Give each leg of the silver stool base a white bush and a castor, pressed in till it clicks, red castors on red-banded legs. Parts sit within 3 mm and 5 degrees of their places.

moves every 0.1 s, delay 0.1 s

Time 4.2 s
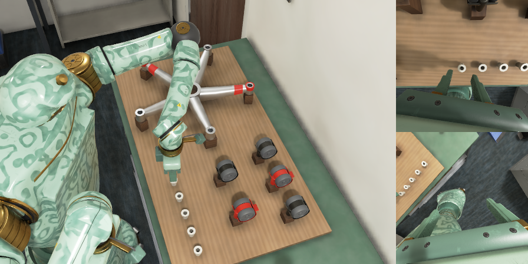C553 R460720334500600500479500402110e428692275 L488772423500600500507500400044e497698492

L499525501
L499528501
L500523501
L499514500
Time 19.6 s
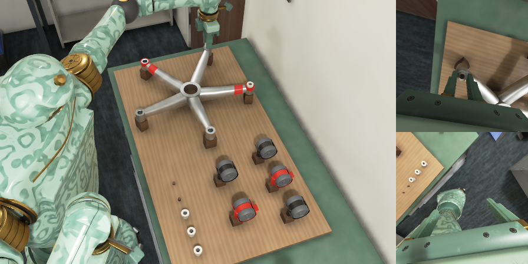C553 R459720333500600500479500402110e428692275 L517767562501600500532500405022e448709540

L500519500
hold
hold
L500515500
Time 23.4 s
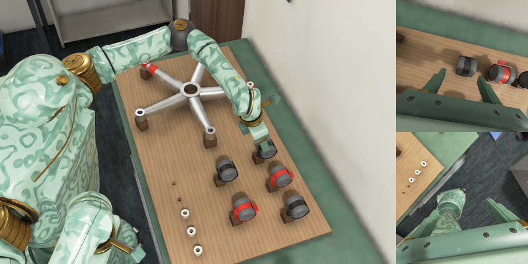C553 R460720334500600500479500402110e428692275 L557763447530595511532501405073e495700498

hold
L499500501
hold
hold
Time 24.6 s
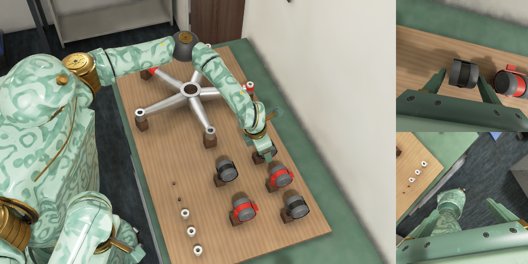C553 R459720334500600500479500402110e428692275 L561777448530595511532500405073e497708494

L500501500
hold
hold
L500499500500500500460
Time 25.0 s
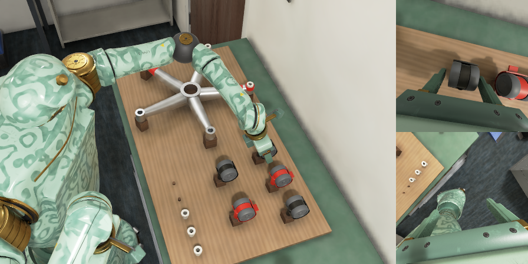C553 R459720334500600500479500402110e428692275 L561778448530595511532500405073e497709494

L500499500500500500460
L499499500500500500460
L499499500500500500490
L499497500499500500490
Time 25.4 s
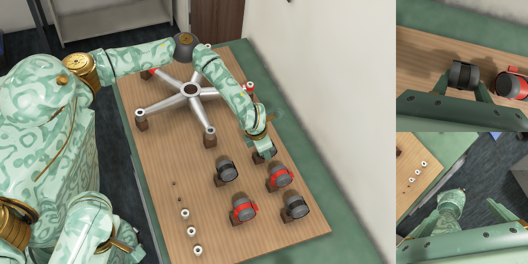C553 R460720334500600500479500402110e428692275 L561778448530595511532500405049e497709494

L499488500499500500490
L499477502
L497471508
L494471516
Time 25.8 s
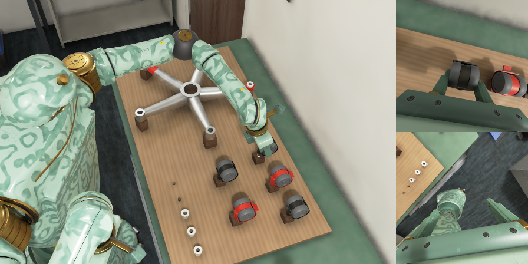C553 R460720334500600500479500402110e428692275 L561772448530595510532499405049e497707495

L489477530
L485485543501500500500
L483489550
L482489552e471497540
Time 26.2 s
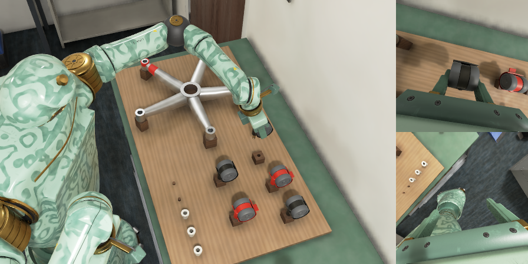C553 R460720334500600500479500402110e428692275 L556764462531595510532500405049e491703506

L481490553500500500500e468498539
L482490553e466500536
L482491553
L482490554
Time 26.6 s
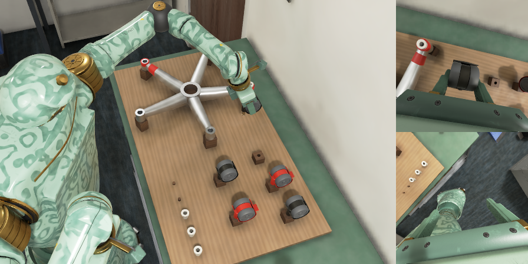C553 R460720334500600500479500402110e428692275 L549760484532594510532499405049e477703522

L482491552
L482490552
L482491552
L482493553501500499500
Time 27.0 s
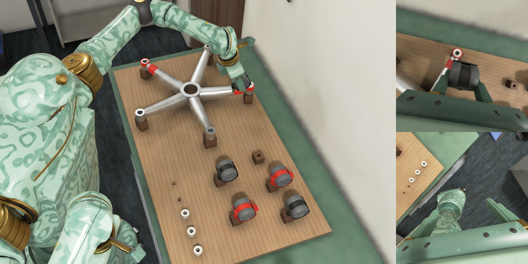C553 R460720334500600500479500402110e427692275 L541756505532594510532499405049e462705533

L482495553
L482496553
L482496552
L482496552
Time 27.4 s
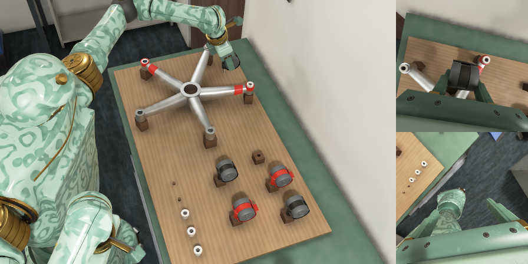C553 R459720334500600500479500402110e427692275 L534754527533594510531500405049e448708540

L482496553
L482497552e480508503
L483497551e483508502
L484496549e487507501
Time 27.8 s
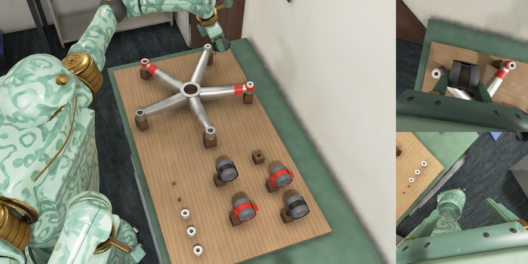C553 R459720334500600500479500402110e428692275 L526753549532594511532500405049e437711542

L487496538e491503500
L490497526e495502500
L495499513
hold
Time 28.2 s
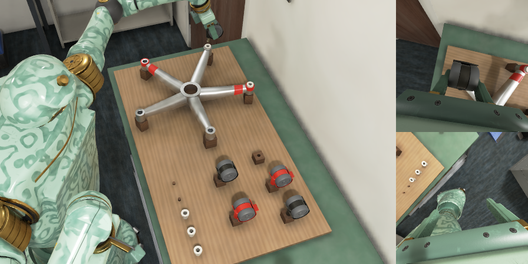C553 R459720334500600500479500402110e428692275 L521752564533594511532500405049e434713543

L500499500
hold
L500500499500500499500
L500504499
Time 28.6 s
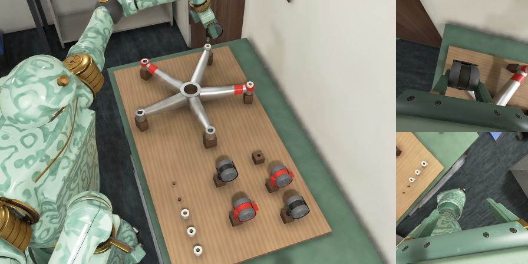C553 R459720334500600500479500402110e428692275 L521752564533594511532500405049e433713543

L500509499
L500510499
L500510499
L499510500
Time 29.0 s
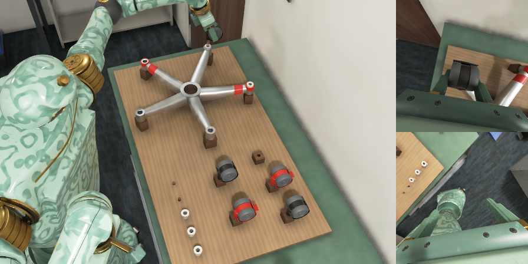C553 R460720334500600500479500402110e428692275 L521755564533594511532500405049e433713543

L499510500
L499510500
L499510500
L500510500
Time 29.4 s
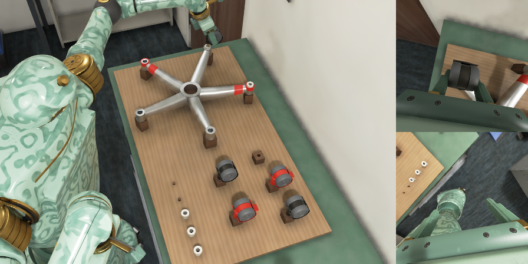C553 R459720334500600500479500402110e428692275 L521760564533594511532500405049e432713543

L500510500
L500510499
L499511499
L499512500
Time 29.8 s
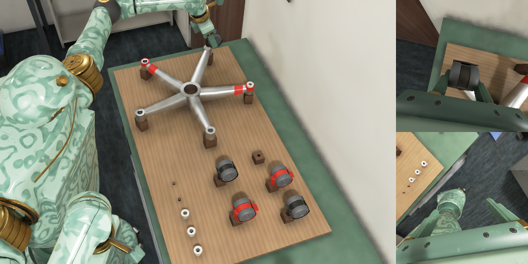C553 R459720334500600500479500402110e428692275 L521763564534593512532501405049e432713543

hold
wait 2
L500504500
L500499500
L500497499
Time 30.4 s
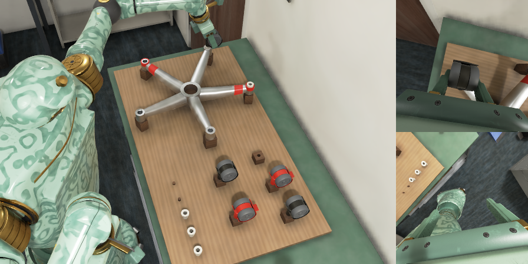C553 R459720334500600500479500402110e428692275 L521763564533594511532500405049e432713543

hold
hold
hold
L499499499500500500500
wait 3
